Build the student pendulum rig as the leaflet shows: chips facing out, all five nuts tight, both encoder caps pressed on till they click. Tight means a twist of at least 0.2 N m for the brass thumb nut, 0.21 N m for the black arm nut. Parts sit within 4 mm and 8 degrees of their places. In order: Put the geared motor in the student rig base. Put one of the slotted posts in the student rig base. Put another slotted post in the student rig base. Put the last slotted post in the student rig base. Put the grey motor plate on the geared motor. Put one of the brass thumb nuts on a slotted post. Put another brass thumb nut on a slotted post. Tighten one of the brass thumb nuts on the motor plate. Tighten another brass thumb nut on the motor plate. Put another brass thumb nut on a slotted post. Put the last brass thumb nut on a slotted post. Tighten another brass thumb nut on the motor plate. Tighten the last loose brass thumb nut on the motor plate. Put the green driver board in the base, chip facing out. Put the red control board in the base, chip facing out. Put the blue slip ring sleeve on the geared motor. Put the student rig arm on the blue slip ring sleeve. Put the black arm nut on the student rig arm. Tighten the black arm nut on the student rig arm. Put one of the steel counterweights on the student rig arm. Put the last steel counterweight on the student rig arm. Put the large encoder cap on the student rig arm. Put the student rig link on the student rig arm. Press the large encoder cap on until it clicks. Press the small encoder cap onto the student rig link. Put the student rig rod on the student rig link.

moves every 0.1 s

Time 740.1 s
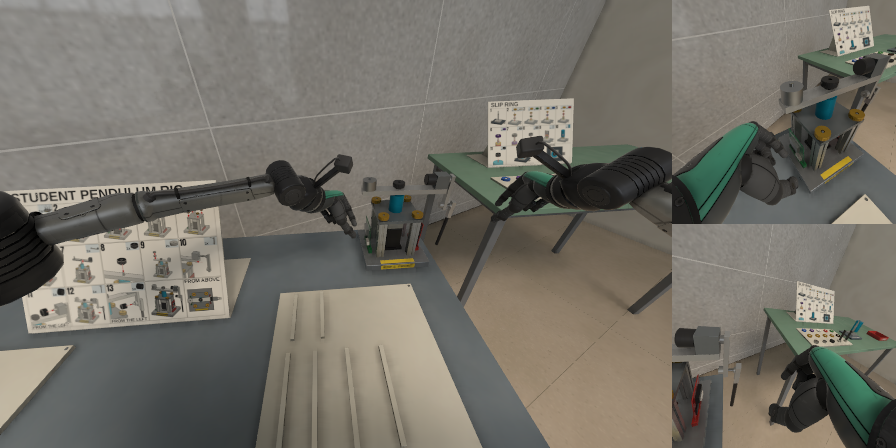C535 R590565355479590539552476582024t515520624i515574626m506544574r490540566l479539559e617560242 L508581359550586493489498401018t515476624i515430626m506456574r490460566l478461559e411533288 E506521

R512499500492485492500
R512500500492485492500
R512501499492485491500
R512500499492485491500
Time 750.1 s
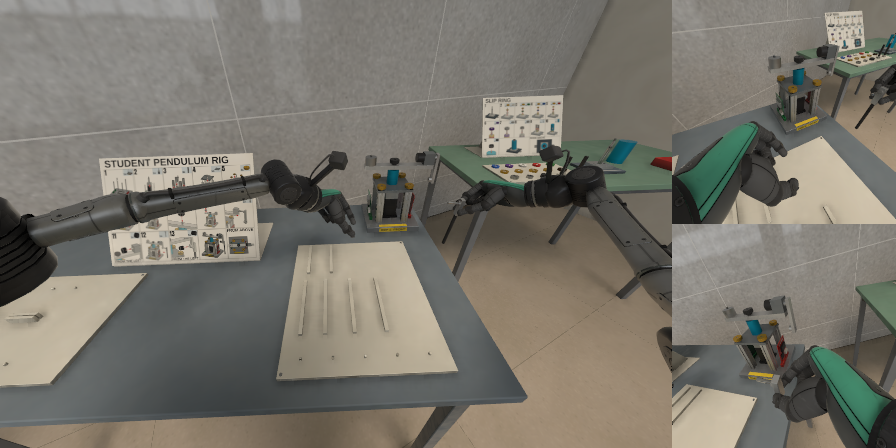C535 R579576374422563503500496600001t515535624i516558625m507545563r490543556l478542551e595560268 L507579358555583492491496400024t515480625i515426626m506456574r490460566l478461559e409533287 E506521

R483481490501497515500 L492484495494495487500
R482479490501497516500 L491483495493495486500
R481478491501497516500 L491483494493495485500
R481480490501497516500 L490483494493494485500
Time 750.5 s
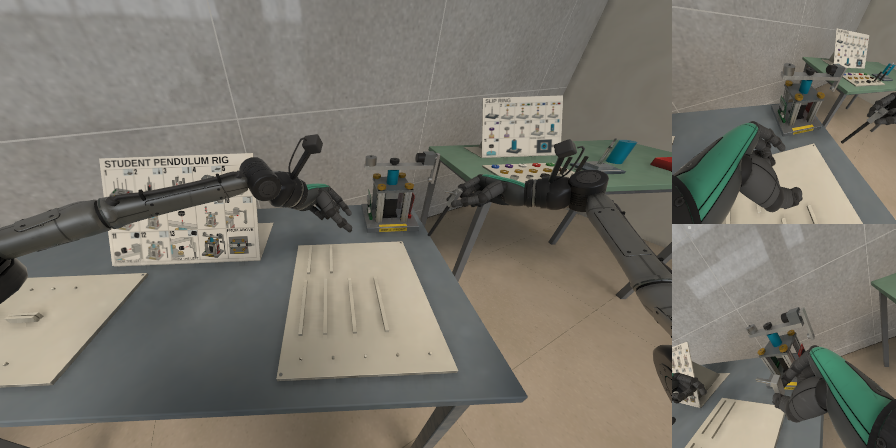C535 R571567370410545501497494600001t515535624i516558625m507545563r490543556l478542551e594565266 L504572356571570489497488401039t515491625i515416626m506456574r490460566l478461559e402535283 E506521

R481480490501496517500 L491483494493494485500
R481482490501496517500 L491483494493495485500
R480483491501497517500 L491484494493495485500e487501489
R480485491501497516500 L491483495493495485500
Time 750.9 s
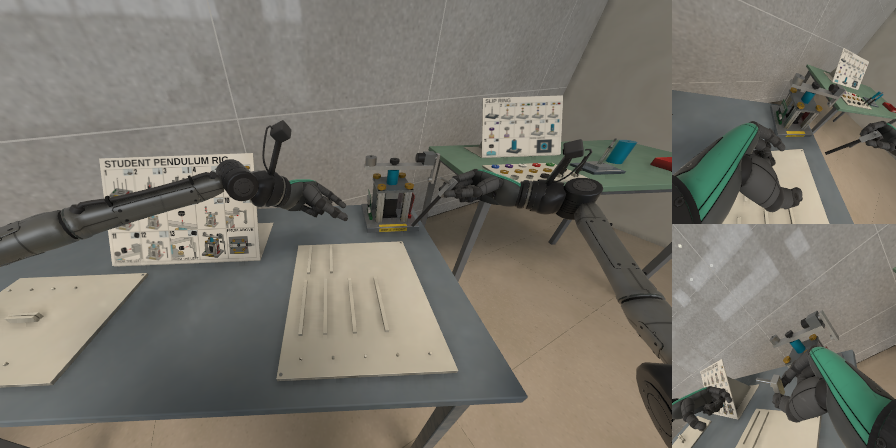C535 R563559366402522497495491599001t515535624i516558625m507545563r490543556l478542551e592572264 L501564354585551490502478403039t515491625i515416626m506456574r490460566l478461559e396537278 E506521

R481485490501497516500 L492484494492495485500
R481487490501496517500 L492484493492495485500
R480489491501496517500 L492484494493494485500
R480490491501497516500 L492484494493494485500
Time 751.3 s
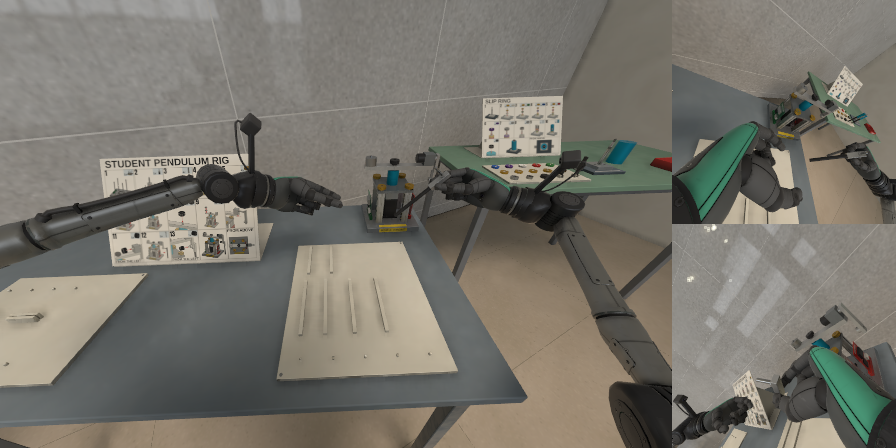C535 R554553362400498492492488599001t516535624i516558625m507545563r490543556l478542551e587579262 L498557352595530494504467406039t515491625i515416626m506456574r490460566l478461559e391538273 E506521

R480491490501497516500 L492484493493495485500
R479491490501497517500 L492484493493495485500
R479492491501497517500 L492484493493495485500
R479492491501496516500 L492484494493495486500
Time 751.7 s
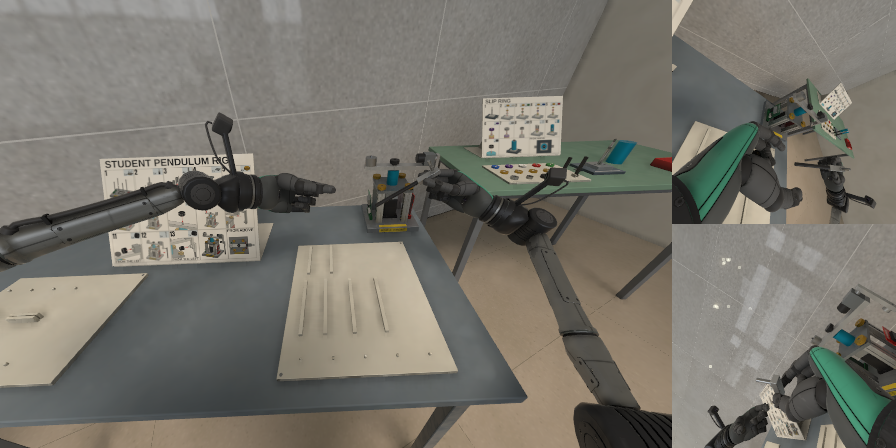C535 R545548358404475488491485598001t516535624i516558625m507545563r490543556l478542551e579587260 L495549349600509500503456410039t515491625i515416626m506456574r490460566l478461559e387539268 E506521

R480491491501496516500e481514495 L493484494493495486500
R479491490501497517500e483513493 L495486494494495488500
R479491490501497517500e483513492 L496490495496496490500
R479491491501497516500e479511494 L498493497498498494500
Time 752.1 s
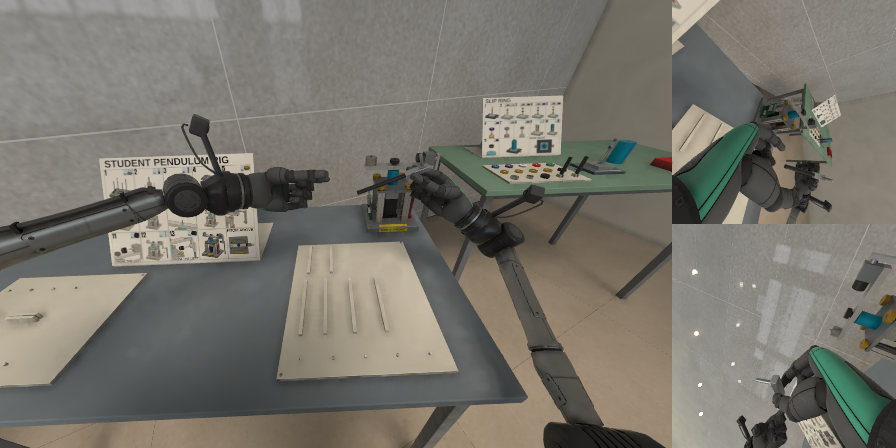C535 R537543354413453483491481598001t516535624i516558625m507545563r490543556l478542551e571592257 L492543348599491507501448414039t515491625i515416626m506456574r490460566l478461559e384539264 E506521

R479493492501497516500
R482492492501497514500
R486494494500498511500
R492496496500499506500
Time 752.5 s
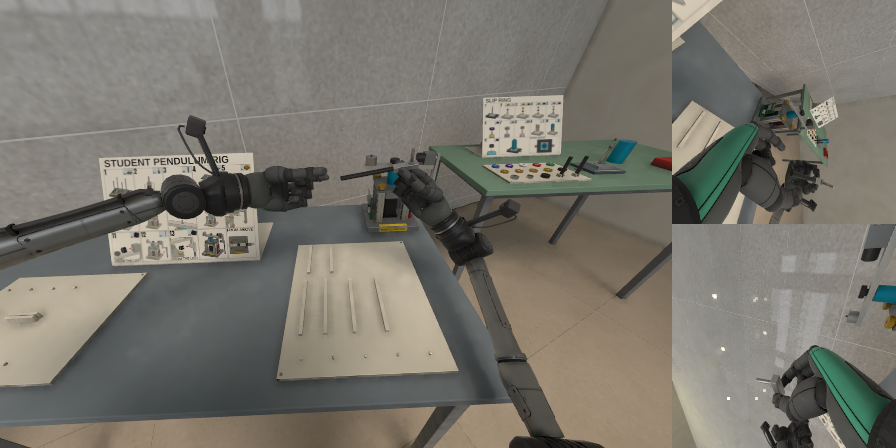C535 R530540350425437479491478597001t516535624i516558625m507545563r490543556l478542551e561595255 L492542347599489507501447415039t515491625i515416626m506456574r490460566l478461559e384539263 E506521

hold
hold
hold
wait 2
R500499499
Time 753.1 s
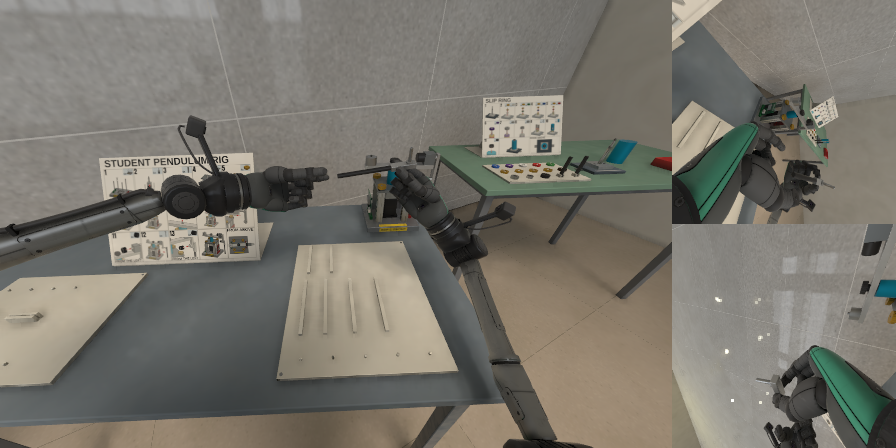C535 R529540350426436479491478597001t516535624i516558625m507545563r490543556l478542551e560596255 L492542347599489507501447415039t515491625i515416626m506456574r490460566l478461559e384539264 E506521

Rt504525489i504478490
hold
hold
Li500498500
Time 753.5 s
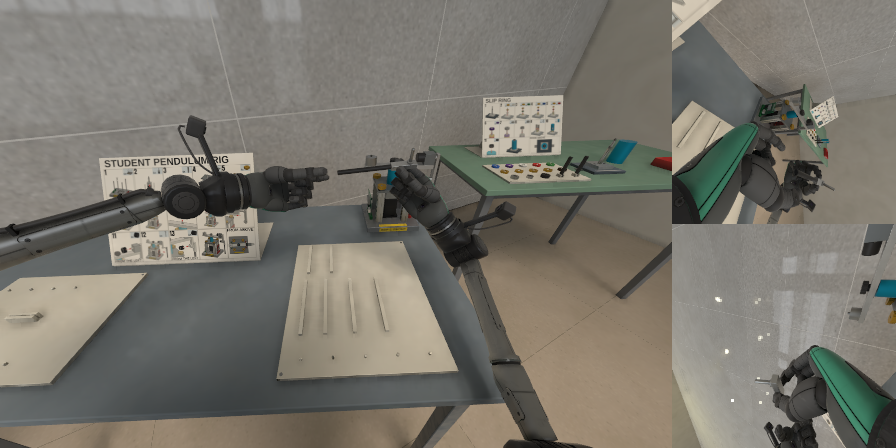C535 R529540350426436479491478597001t516536624i518558625m507545563r490543556l478542551e560596255 L492542347599490507501447415039t515491625i515416626m506456574r490460566l478461559e384539264 E506521

Rt504523490i502476489 Lt500505500i502493500m499500511
Lt500513501i505488501m498491532
Lt500518499i506482499m499463547
Lt500515498i506488499m501441537
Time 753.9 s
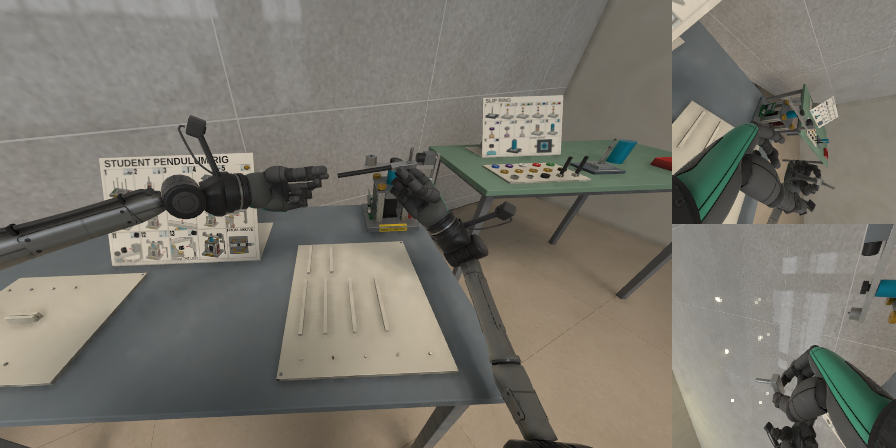C535 R529540350426436479491478597001t516536624i517558625m507545563r490543556l478542551e560596255 L492542347599490507501447415074t515506625i521399626m504434618r490460566l478461559e384539264 E506521

Li504492498m502455517
Lm502472501
hold
hold
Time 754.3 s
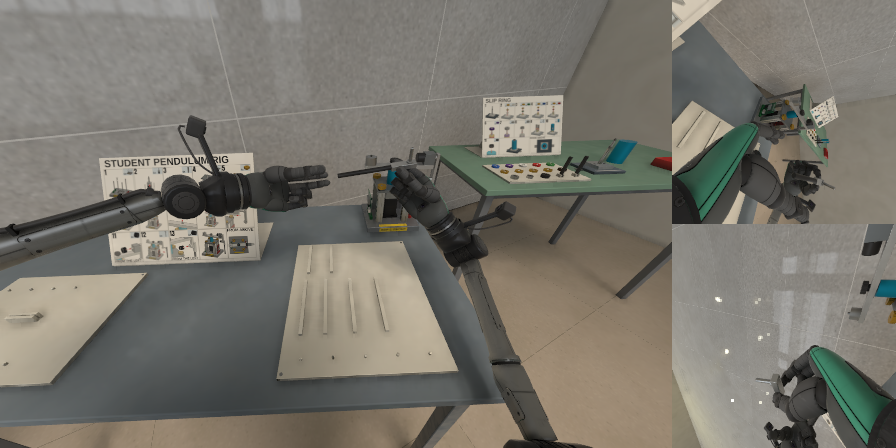C535 R529540350426436479491478597001t516536624i517558625m507545563r490543556l478542551e560596255 L492542347599490507501447415096t515512623i524394624m507395625r490460566l478461559e384539264 E506521

L506499497t500496501i500506501m500508500
L513499494t500490501i500511501m500513500e503494505
L516498495t500486501i500512500m500513500
L516497498t500488500i500511500m500512500
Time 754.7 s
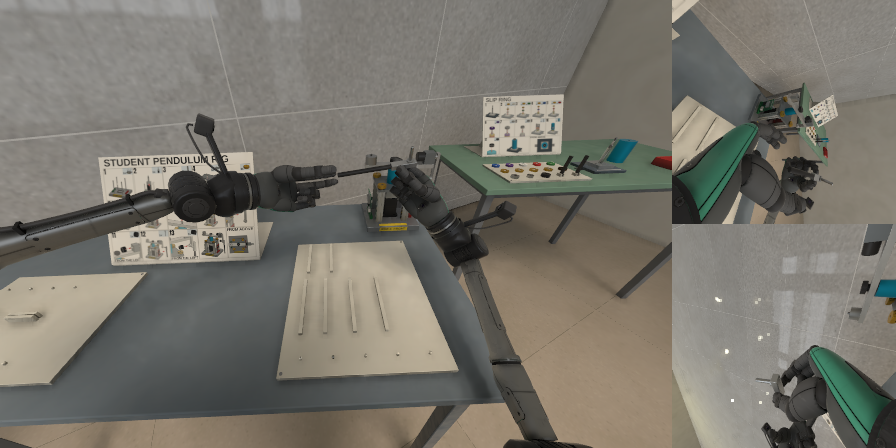C535 R529539350426436479491478597001t516536624i517558625m507545563r490543556l478542551e560596254 L497541346599490507501448415077t515499625i524407625m506408625r490460566l478461559e385537265 E506521

R499499500 L515498499t500489500i500512500m500512500
L513499500t500488500i500513500m500512500
L507499500t500487500i500512500m500512500
Lt500489500i500512500m500512500
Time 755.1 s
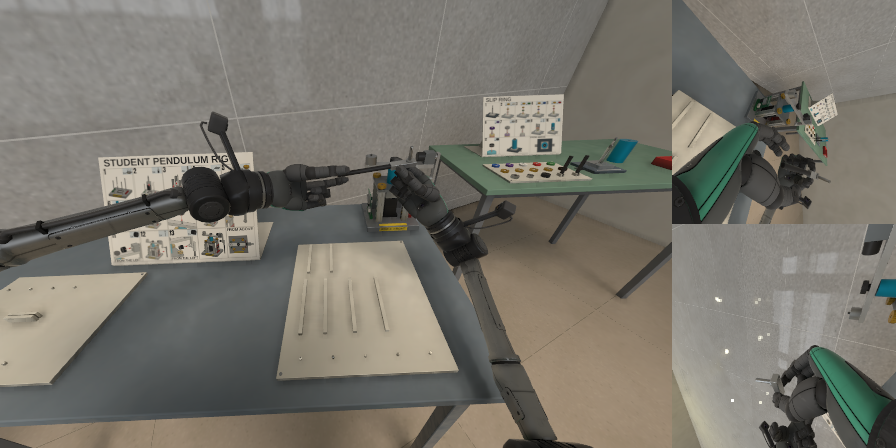C535 R529539350426436479491478597001t516536624i517558625m507545563r490543556l478542551e560596254 L501541346599490507501447415046t515485625i524423625m506424625r490460566l478461559e387538269 E506521

Lt500490500i500512500m500511500
Lt500491500i500505500m500505500
Lt500501500m500501500
Lt501497499i500503499m500503499r500500499l501500499
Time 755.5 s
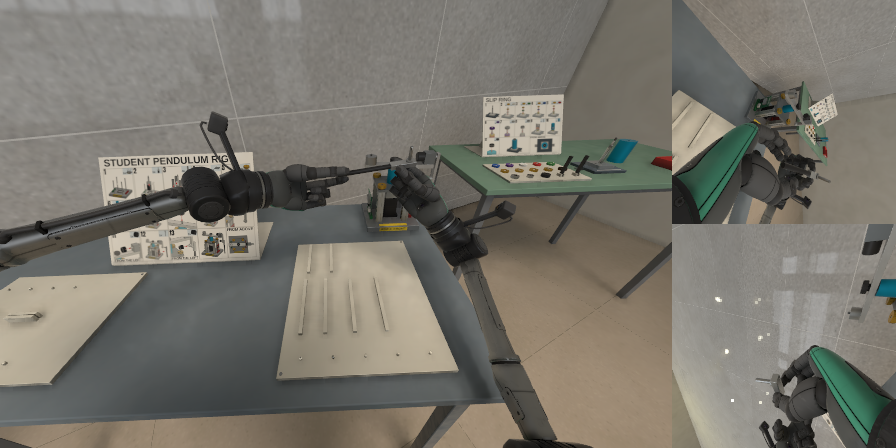C535 R529539350426436479491478597001t516536624i517558625m507545563r490543556l478542551e560596255 L501541346599490507501447415032t515478625i524430625m506431625r490460566l478461559e387538269 E506521

Lt500498500i500503500m500503500r500500501l501500500
Lt500495500i500504500m500504500
Lt500496500i500504500m500504500l500500501
L500500499t500495500i500505500m500504500
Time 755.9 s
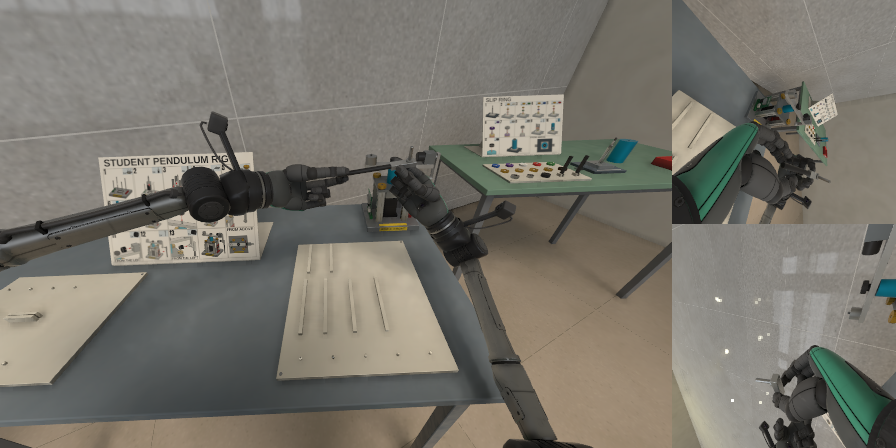C535 R529539350426436479491478597001t516536624i517558625m507545563r490543556l478542551e560596255 L501541346599490507501447415022t515473624i524436625m506436625r490460566l479461560e387538269 E506521

Lt500496500i500504500m500504500
Lt500496500i500504500m500504500
Lt500496500i500505500m500504500
Lt500496500i500505500m500504500
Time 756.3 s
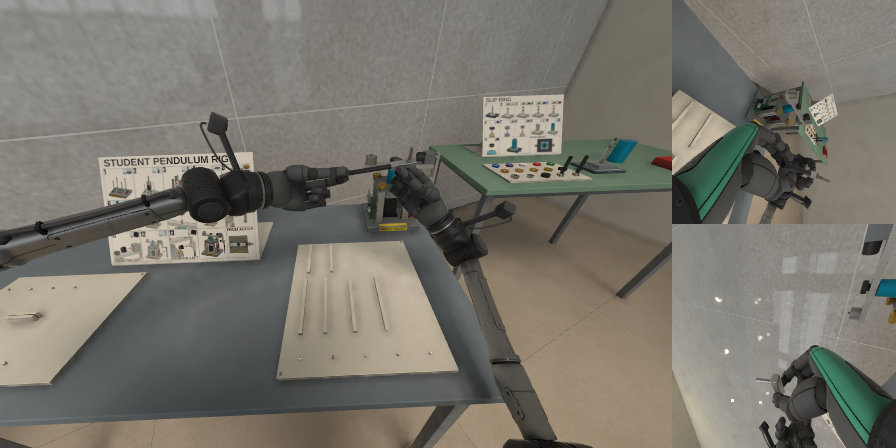C535 R529539350426436479491478597001t516536624i517558625m507545563r490543556l478542551e560596255 L501541346599490508501447415012t515468624i524441625m506441625r490460567l479461560e387538268 E506521

Lt500496500i500505500m500504500
Lt500495500i500505500m500504500
Lt500495500i500505500m500505500
Lt500495500i500505500m500505500
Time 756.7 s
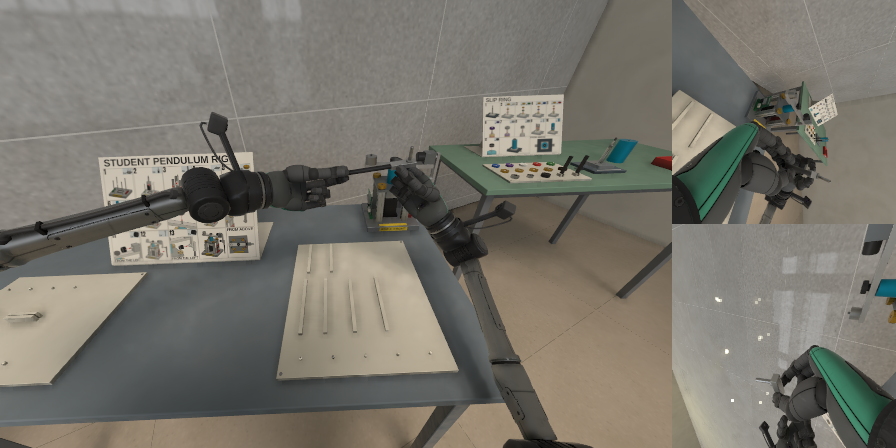C535 R529539350426436479491478597001t516536624i517558625m507545563r490543556l478542551e560596255 L501541346599490508501447415002t515464625i524447626m506446625r490460567l479461560e387538268 E506521

Lt500496499i499502499m500501499r500500499
Lt501487495i498506497m499505497r500500497l500500498
Lt502478490i497509495m499509494
Lt503476489i497511495m499511494r500500497l501500497
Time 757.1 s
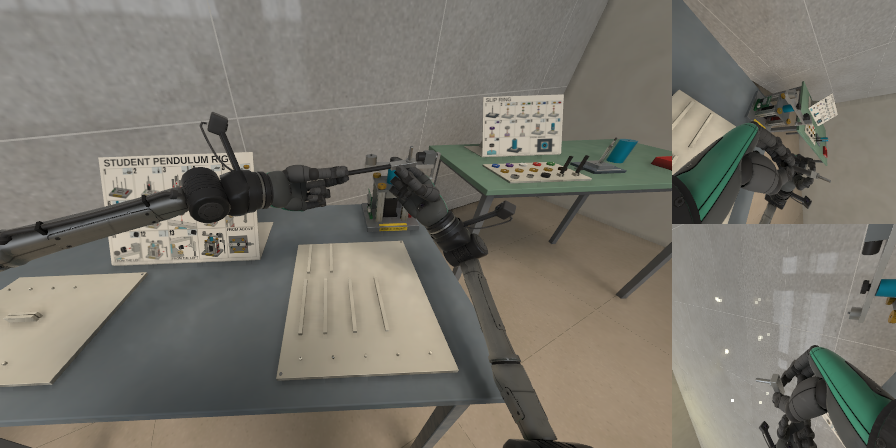C535 R529539350426436479491478597001t516536624i517558625m507545563r490543556l478542551e560596255 L501541345599490507501447415000t516460623i523448625m506446625r491460564l479461558e387538269 E506521

Lt502478490i497511495m499512493r500500497
Lt502478490m499511494l501500498
Lr500500497l500500498
L500500500t502482492m500506497
Lt502487495i500502499m500507496l500500499
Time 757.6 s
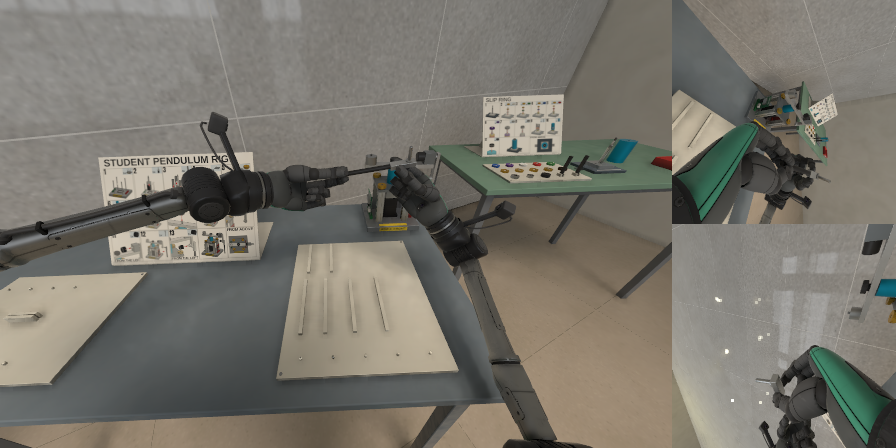C535 R529539350426436479491478597001t516536624i517558625m507545563r490543556l478542551e560596255 L501541346599490508501447415000t515459623i522448625m505447624r491460560l479461555e388538269 E506521

Lt500506502i502482504m500513483r499500500
Rt505523490 Lt500529505i499466504m500514466r499500502l500500501
Lt497545502i495458500m501505459r500500504l500500502
Lt500540499i492465496m501497469l500501503
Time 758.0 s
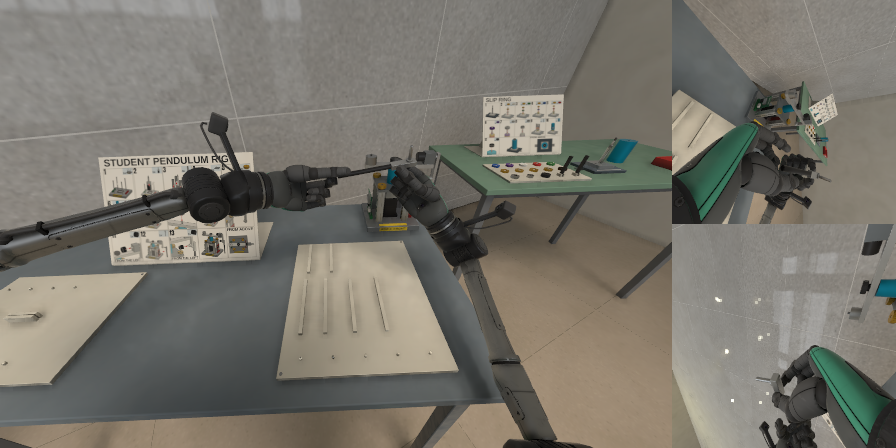C535 R529539350426436479491478597001t518536624i517558625m507545563r490543556l478542551e560596255 L501541346599490508501447415031t515484628i522416629m505461590r490460562l479461556e387538269 E506521

Lt500528495i493479495r500500502
Lr500500502l500500502
Lt500507498
Lr500500502l500500502
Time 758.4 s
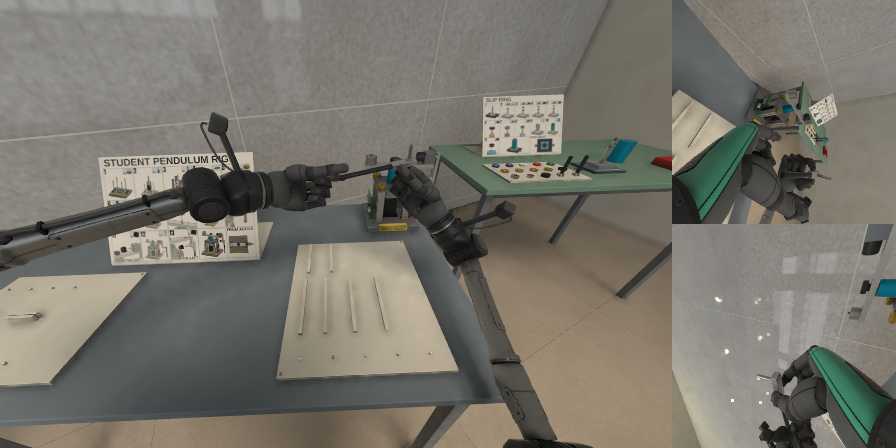C535 R529539350426436479491478597001t519536624i517558625m507545563r490543556l478542551e560596255 L501541346599490508501447415071t515512623i515394624m506457575r490460565l479461559e387538269 E506521

Rt501523491 Lt500491501i500504501
Lt500488502i500510502
L500500499t500488501i500512501
Lt500488500i500513500
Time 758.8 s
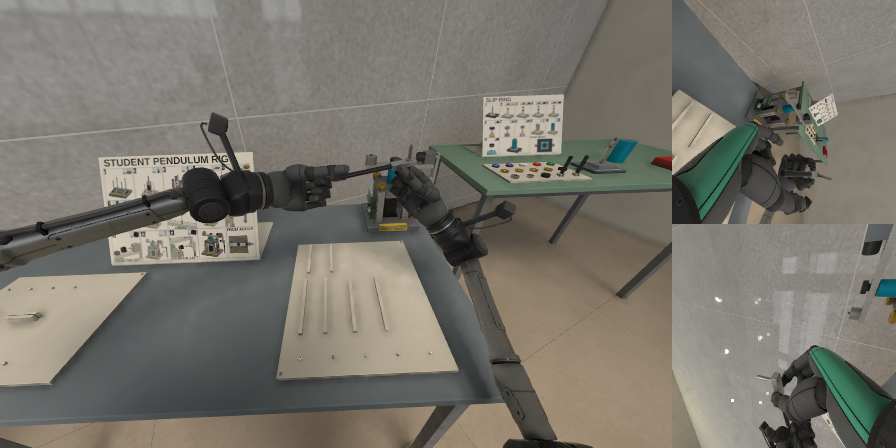C535 R529539350426436479491478597001t518535624i517558625m507545563r490543556l478542551e560596255 L501541345599490508501447415052t515499625i515407626m506457575r490460566l478461560e387538269 E506521

Lt500490500i500511500
Lt500489500i500512500
Lt500488500i500512500
Lt500490500i500512500
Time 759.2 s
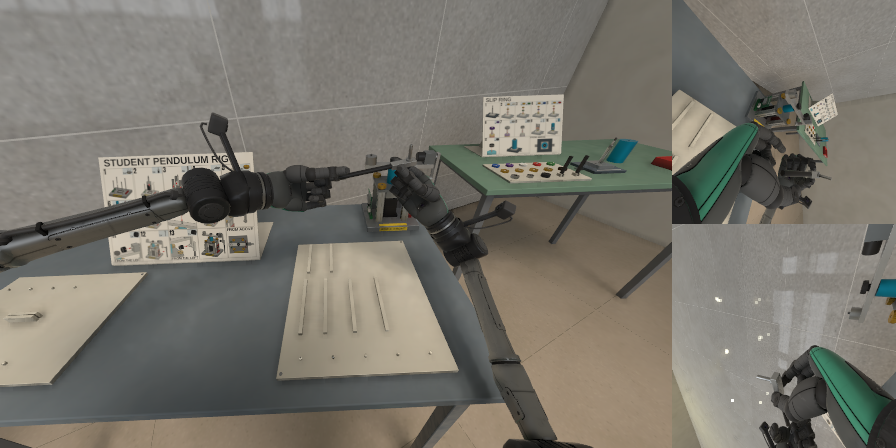C535 R529539350426436479491478597001t518535624i517558625m507545563r490543556l478542551e560596255 L501541345599490507501447415030t515485625i515422625m506457575r490460566l478461560e387538269 E506521

Lt500491500i500512500
Lt500492500i500512500
Rt500523490 Lt500491500i500506500
Lt500500499
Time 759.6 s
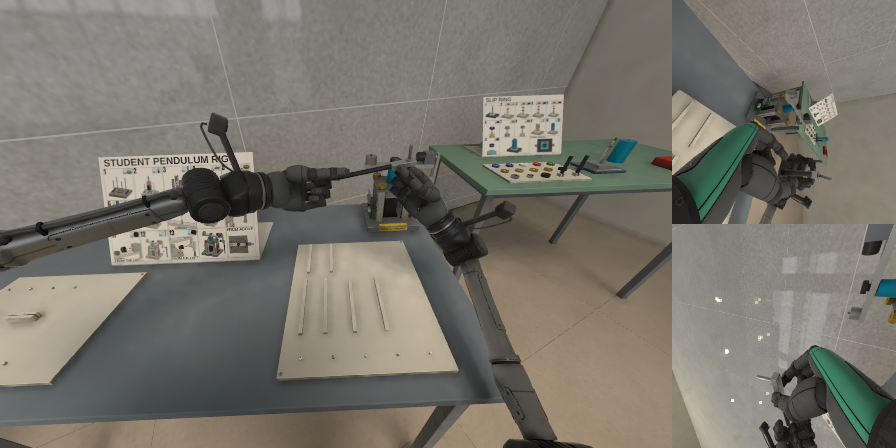C535 R529539350426436479491478597001t517536624i517558625m507545563r490543556l478542551e560596255 L501541345599490507501447415014t515475625i515434626m506457574r490460566l478461560e387538269 E506521

Lt501493498i501508498m500499499r500499499l501499499
Lt500498500i500502500m500499500r500499500l501500500
Lt500497500
Lt500501500i500499500
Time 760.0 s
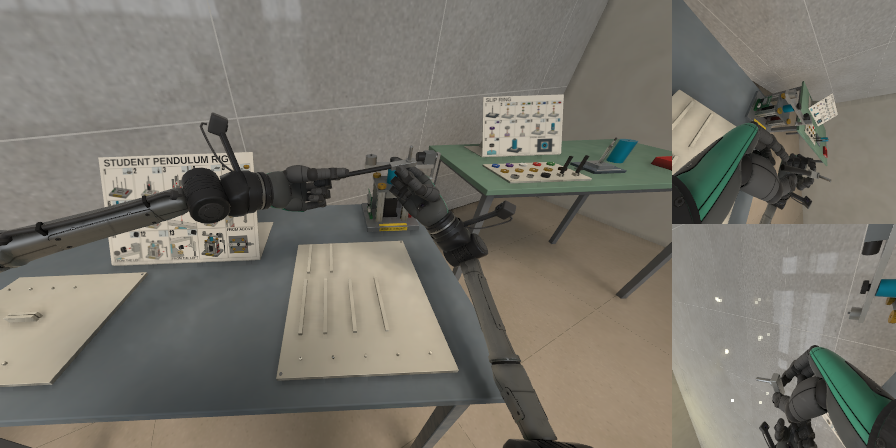C535 R529539350426436479491478597001t516536624i517558625m507545563r490543556l478542551e560596255 L501541345599490507501447415011t515472624i516436625m506456574r490459566l479461560e387538269 E506521

Lt501491498i501510497m500500498r500500499l500500499
Lt500500501i499500500m500501500r499500500l499500500
Lt500498500i500502500
Lt499503501i499494501m500500501r500500501
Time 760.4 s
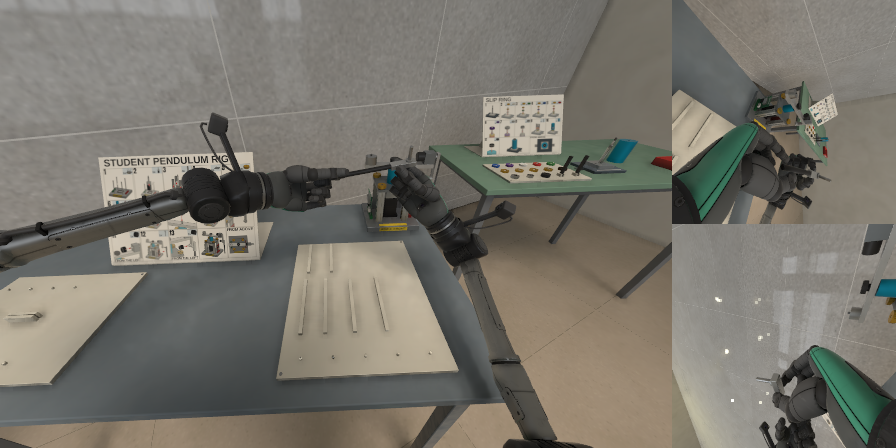C535 R529539350426436479491478597001t516536624i517558625m507545563r490543556l478542551e560596255 L501541345599490507501447415006t515470624i516440625m506457574r490460566l478461560e387538269 E506521

Ll501500500
Ll501500500
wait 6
L500500499t500496500i500503501
L501501499
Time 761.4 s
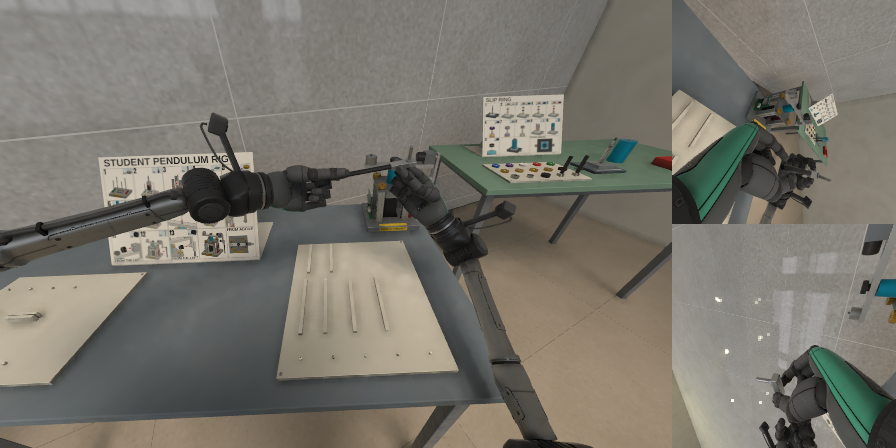C535 R529539350426436479491478597001t516536624i517558625m507545563r490543556l478542551e560596255 L501541345599490507501447415009t515470624i515436625m506456574r490460566l479461560e387538268 E506521

Li500501500
Lt501489497i502510497m500500498r500500498l500500498
Lt500499500i500501500m500501500r500501500l500499500
Lt500502501m500500501r500501500l500500501
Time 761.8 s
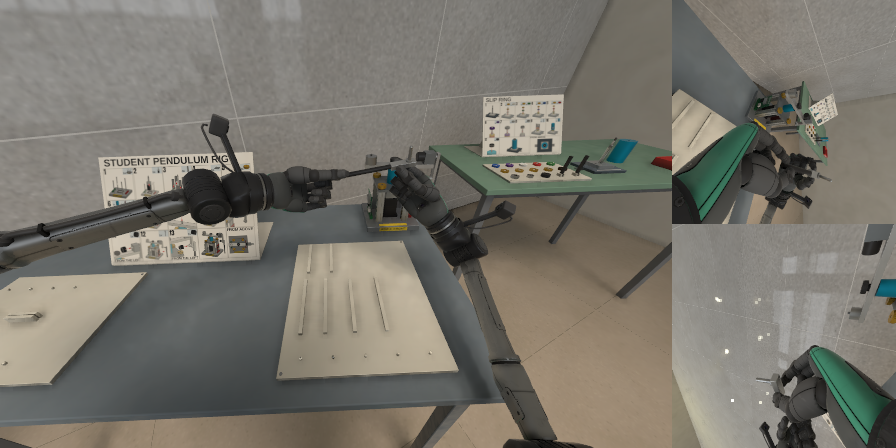C535 R529539350426436479491478597001t516536624i517558625m507545563r490543556l478542551e560596255 L502542345599490507501447415000t515463623i516442625m506457573r490460565l479461559e387538269 E506521

Lt499505501i499497501m500500501r500500501l500500501
Lt500502500
Lt500497500i500503500
Lt500495500i501506500
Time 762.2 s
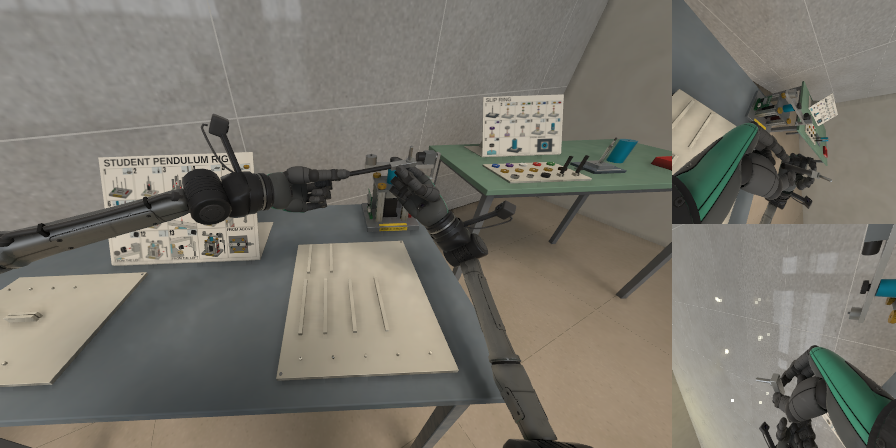C535 R529539350426436479491478597001t516536624i517558625m507545563r490543556l478542551e560596255 L502542345599490507501447415003t515467624i516440626m506457574r490460566l478461560e388538269 E506521

Lt500495500i501506500
Lt500495500i501506500
Lt501490497i502511496m500500499r500500499l500500499
Lt502480492i503520491m500500497r500500497l501500497
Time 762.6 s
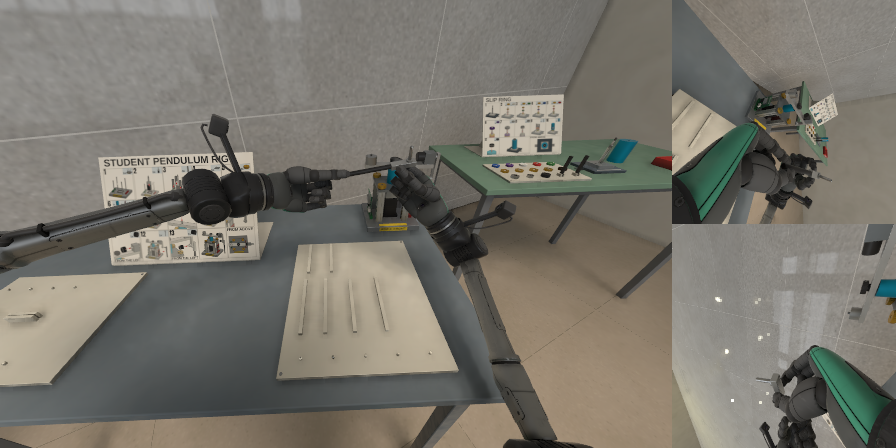C535 R529539350426436479491478597001t516536624i517558625m507545563r490543556l478542551e560596255 L501542345599490508501447415000t515464625i516444627m506457574r490460566l478461560e387538269 E506521

Lt503472486i505527485
Lm500500497r500500497l501499497
Lt504472487i506528486m500500497r500500497l501500497
Lm500500497r500500497l500500498
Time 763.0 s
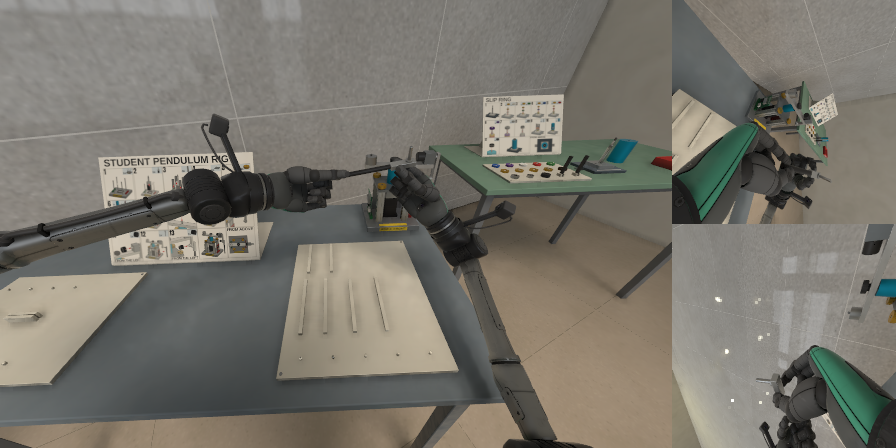C535 R529539350426436479491478597001t516536624i517558625m507545563r490543556l478542551e560596255 L502542345599490508501447415000t515462624i516445625m506456570r490460562l479460556e388538269 E506521

Lm500500497r500500497l500500498
hold
Lm500500497r500499497l500499498
Rt503517494i503481493
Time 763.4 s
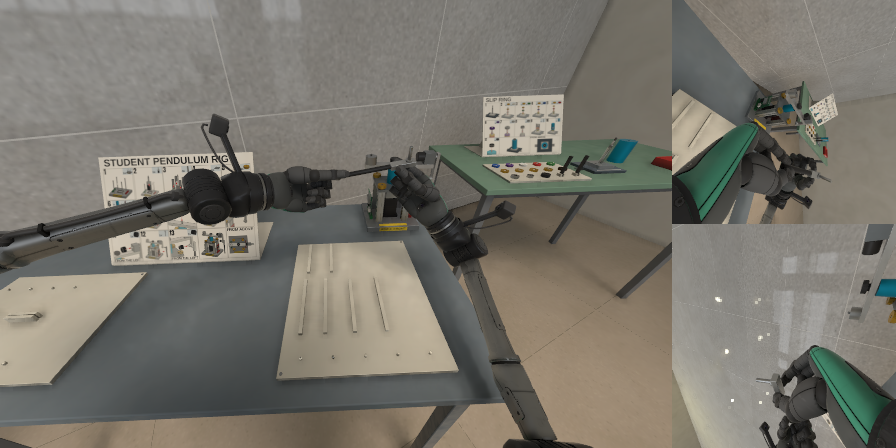C535 R529539350426436479491478597001t516536624i517558625m507545563r490543556l478542551e560596255 L502542345599490508501447415000t515462624i516445626m506456566r491460558l479460553e388538269 E506521

Rt501506498i501493498 Lm500500497l500499498
Rt500499500i499500500 Lm500500497r499499499
Rt499499500i499501500
Rt500499500i500502500
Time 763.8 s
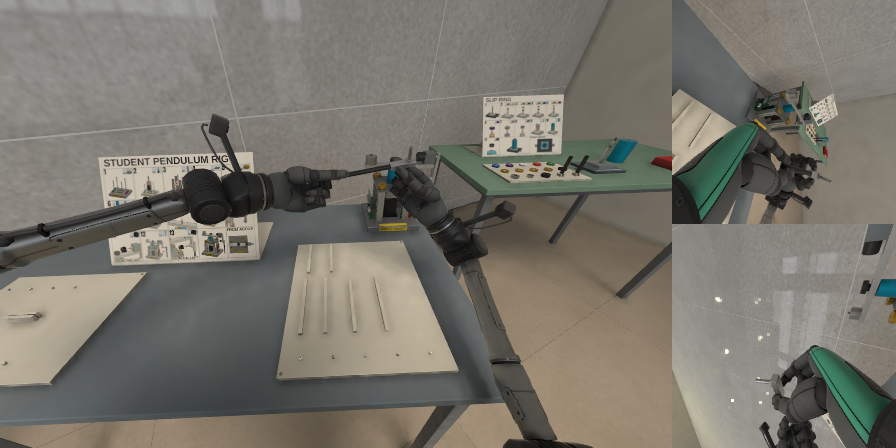C535 R529539350426436479491478597004t516533624i516560626m507545563r490543556l478542551e560596255 L501542345599490508501447415000t515462624i516445626m506456563r490459557l478459552e388538269 E506521

Rt500498499i500502499 Lm500499499r500499499l500499499
Rt500495500i499505499m500500502r500499501l500499501
Rt500493500i499506500r500499502l500500503
Ri499505500m500499507r500498506l501498505
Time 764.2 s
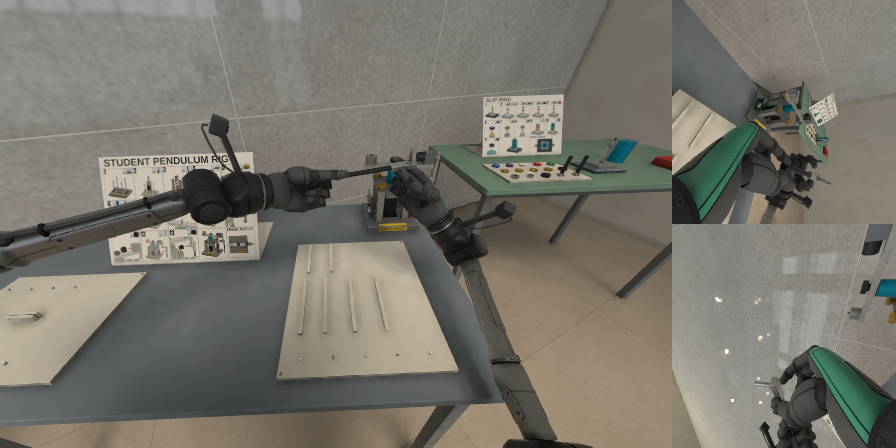C535 R529539350426436479491478597013t516527624i516566625m507545565r490542557l478541553e560596255 L502542345599490508501447415000t515462624i516445625m507455563r490458556l478458551e387538269 E506521

Rt499498500m500500506r500499504l501499503
Rm500500504r500499506l501498504
Rm500500502r500499505
Rm500500502l501499503
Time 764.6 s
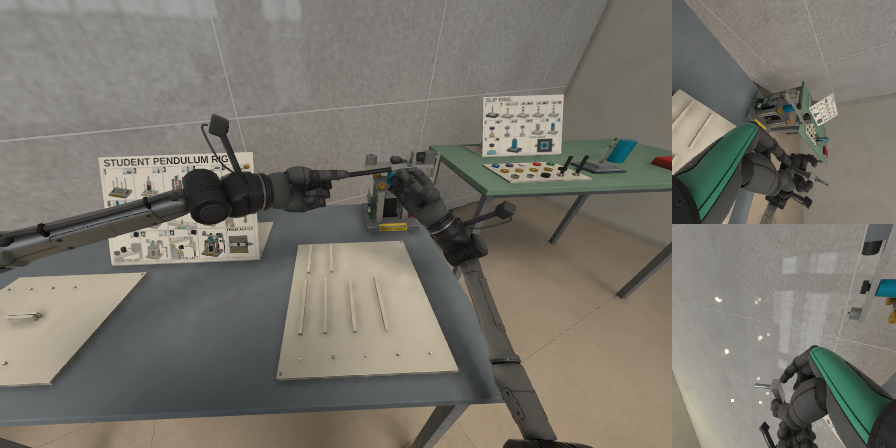C535 R529539350426436479491478597014t515526624i516567625m507544570r490540565l479539558e560596255 L501542345599490508501447415000t515462624i516445626m507455563r490458556l478458551e387538269 E506521

hold
Rm499500502r500500501
Rm499500502
hold
Rm500500502 L500500499499500500500
L500500500494501500500
L500499500489501499500
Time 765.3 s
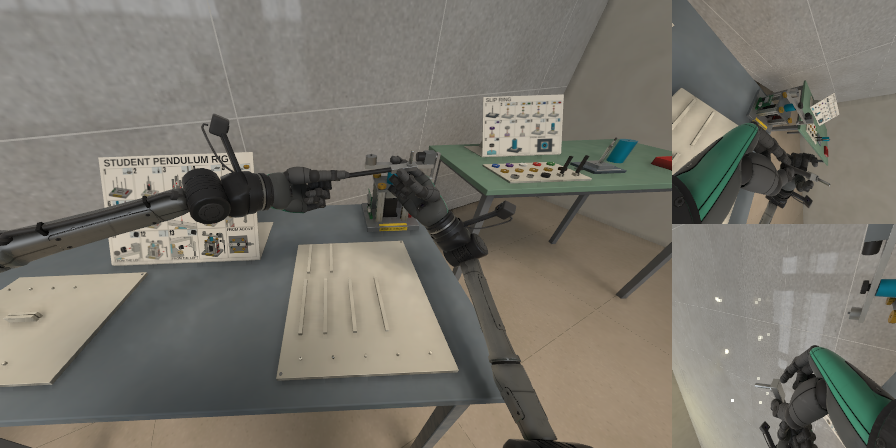C535 R529539350426436479491478597014t515526624i516568625m506544574r490540566l479539559e560596255 L501542345599490508501444417000t515462624i516445626m507455563r490458556l478458551e388537269 E506521

L500499500485502499500
L500500500482502499500
L500499500481502498500
L500499500481502498500
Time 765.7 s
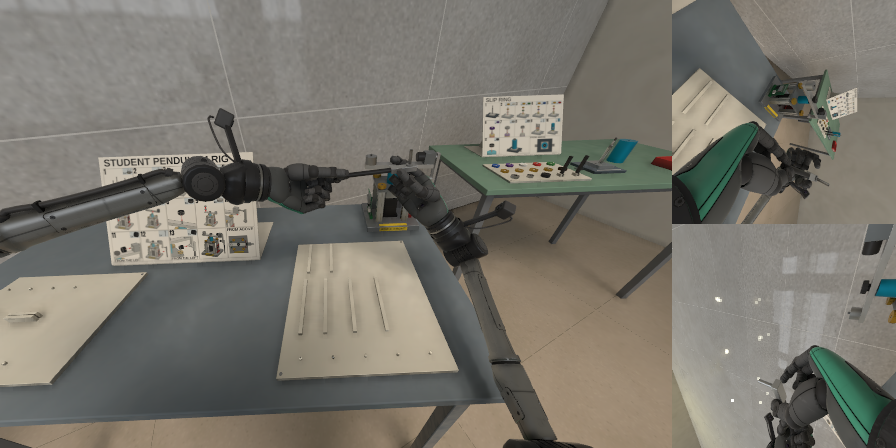C535 R529539350426436479491478597014t515526624i516568625m506544574r490540566l479539559e560596255 L501542346599490508498426433000t515462624i516445625m507455563r490458556l478458551e389536270 E506521

L501499499481502499500
L501499499481502499500e506495506
L500499500481502498500
L500500500482502498500
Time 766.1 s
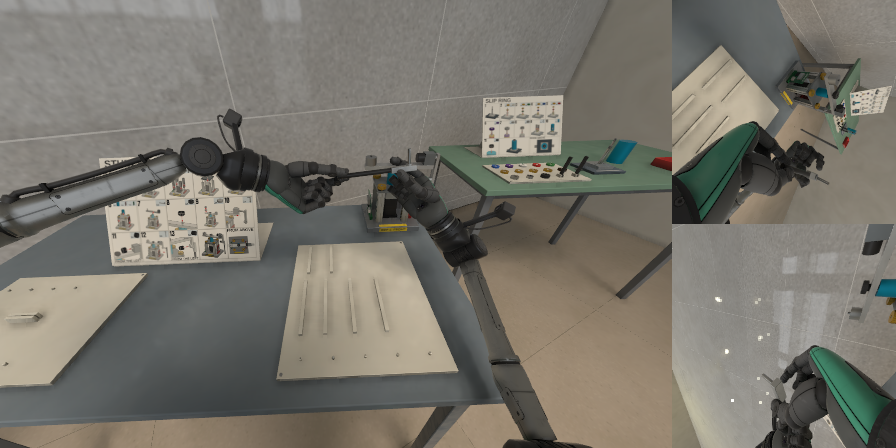C535 R529540350426436479491478597014t515526624i516568625m506544574r490540566l479539559e560596255 L502542346599489508494410457000t514462624i516445625m507455563r490458556l478458551e391535273 E506521

L500501500481502499500
Rt500496500i499504500 L500500500481502499500t506472487r500499499
Rt500491500i499509500 L500499500482502499500
L500500500484502499500
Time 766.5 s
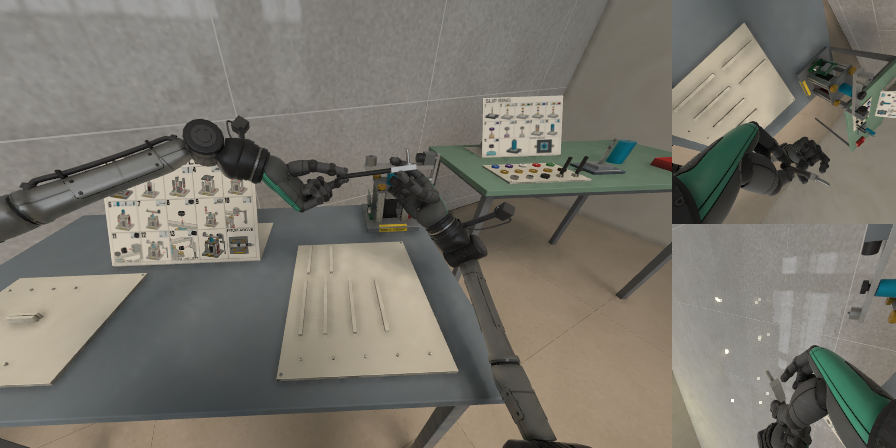C535 R529540350426436479491478597020t515522624i515572625m506544574r490540566l479539559e560596255 L501542346599490509492402483000t515462624i516445625m507455563r490457556l478458551e394535276 E506521

L500499500486502499500
Ri500501500 L500500500489501499500
L501500500494500499500
hold
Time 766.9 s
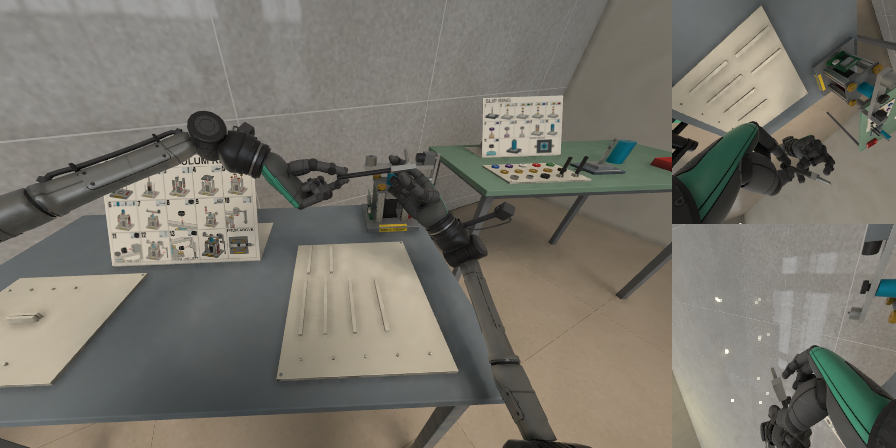C535 R529540350426436479491478597027t515517624i515576625m506544574r490540566l479539559e560596255 L502543346599490509490400499000t515462624i516445625m507455563r490457555l478458551e396535278 E506521

L500499500
hold
hold
R510506501
